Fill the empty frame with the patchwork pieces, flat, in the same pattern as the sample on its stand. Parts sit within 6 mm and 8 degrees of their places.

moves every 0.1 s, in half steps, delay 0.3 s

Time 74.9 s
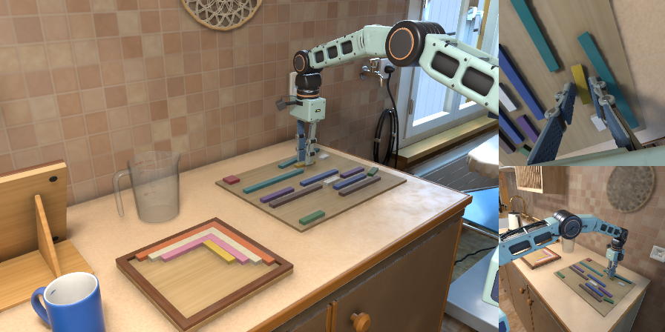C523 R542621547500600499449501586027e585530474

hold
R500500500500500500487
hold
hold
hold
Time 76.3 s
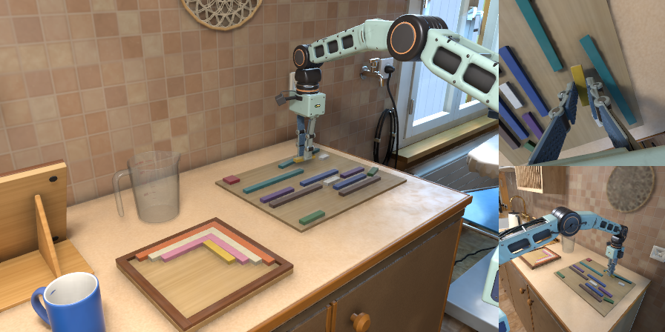C523 R540615546500600500449500586017e585527473

R443492406
R441498407497496500500
R443500409499496501500
R443500406500496500500
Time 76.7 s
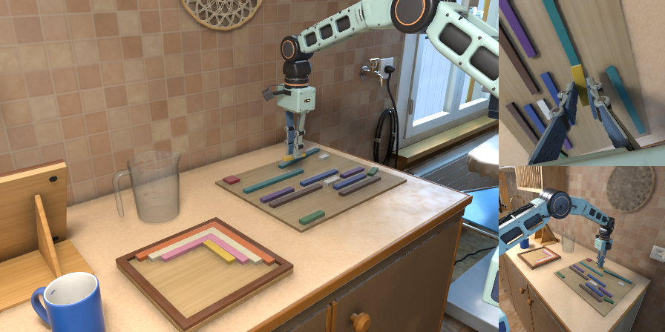C523 R530609528500600500447500585017e582512464

R444500405500496500500
R444500408499496499500
R444500408497496500500
R443500409499496501500
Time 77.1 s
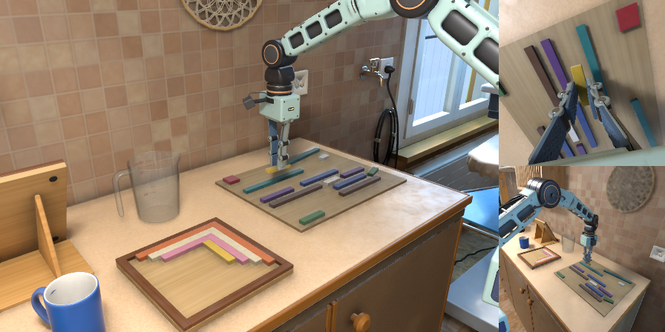C523 R517608507500600500444500583017e577505454

R443500406500496500500
R442498405500496500500
R444500408500496500500e470498454
R443500406499494501500e467500454
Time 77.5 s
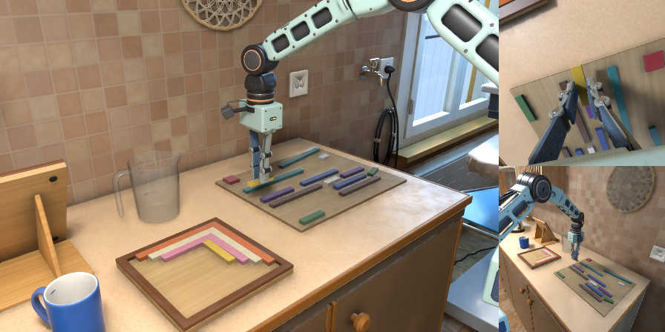C523 R505609487500600500442500581017e572501445

R443500406e468504459
R444500408500496500500
R443500406500496500500
R443504406499496501500
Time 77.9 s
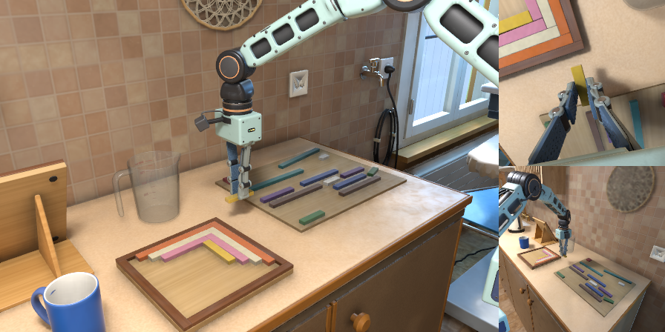C523 R492608467500600500439500579017e565501435

R446514409499496501500
R448520415500496500500
R453524424500496500500
R462524440
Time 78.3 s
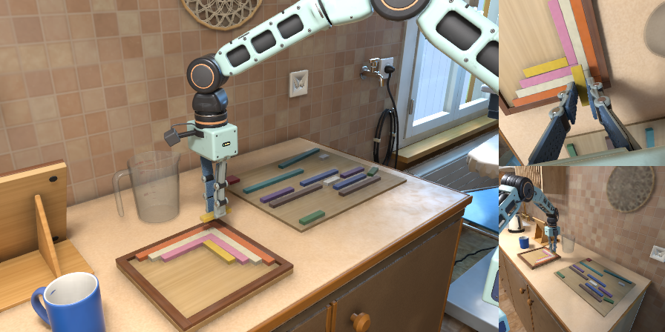C523 R480609447501600500437501577017e559503426

R474520456
R484514474
hold
hold
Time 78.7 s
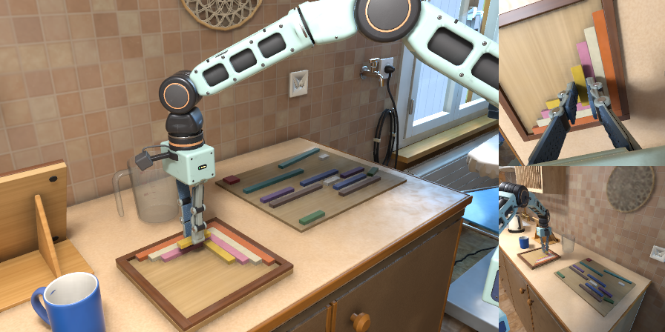C523 R471614432501600500435501576017e551510419

R500500500500498500500
R500500500
hold
R500504500
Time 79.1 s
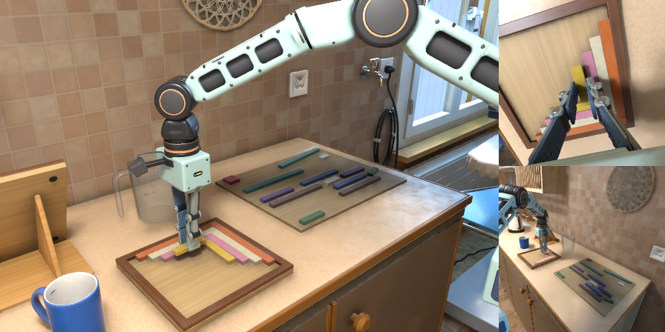C523 R470615429501600500435501576017e550512418

R500512500
R500516500
R500516503
R498510504
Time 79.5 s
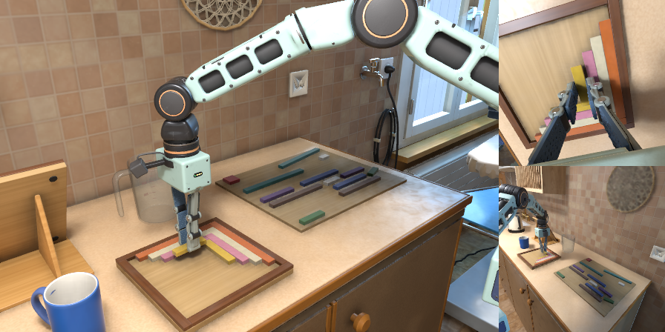C523 R470616429501600500434501576017e550512418

R500504508
R501502507
hold
hold
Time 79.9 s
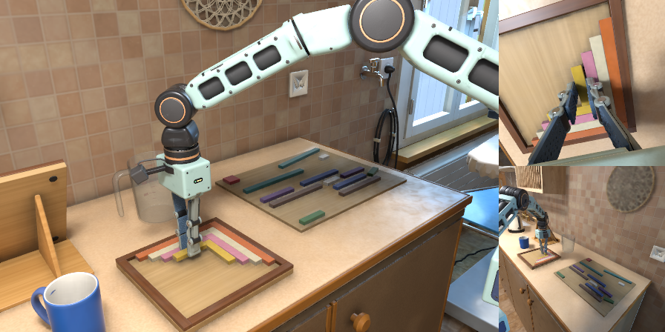C523 R469619430501600500434501576017e549514418

R500500500500500500510
R500500500500500500508
hold
hold
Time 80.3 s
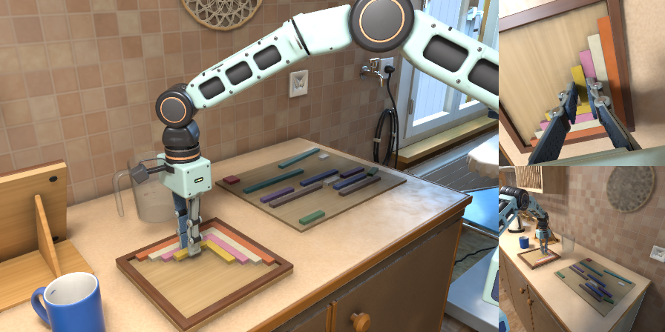C523 R469619430501600500434500575017e549514419

R501492501
R504476504
R516464518
R535464536
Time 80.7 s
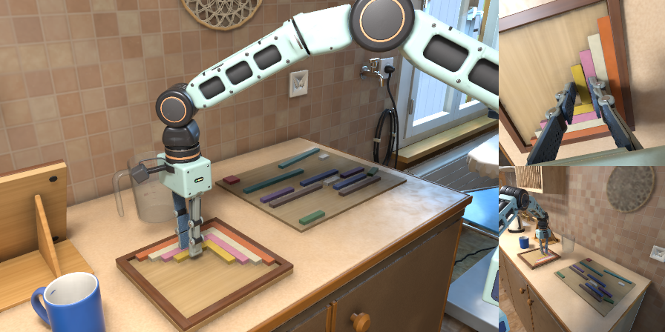C523 R470619430501600500434500576026e549514419

R554472554
R566480565
R572488572
R574494574
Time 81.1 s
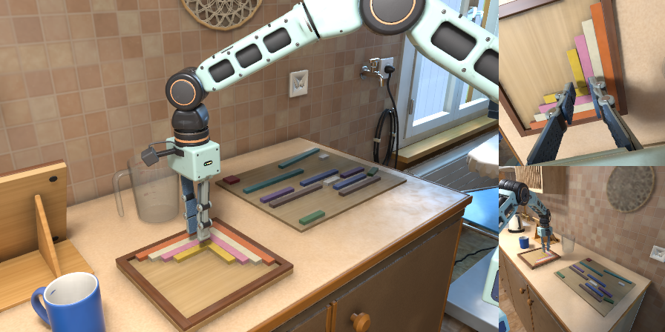C523 R475612436500600500434500575026e553508420

R572498572
R574500574501502499500
R574500574
R572500572
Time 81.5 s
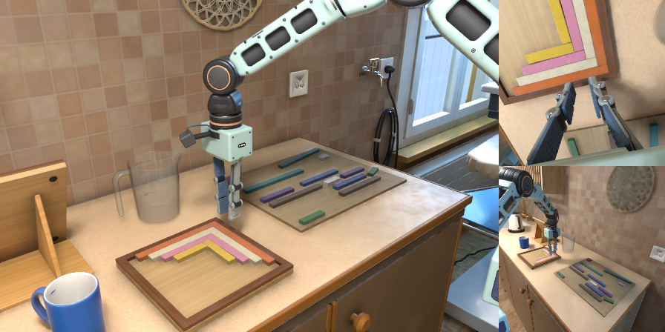C523 R490610451500600500434500575026e563499427

R572500572
R572500572499502499500
R574500574
R575500575
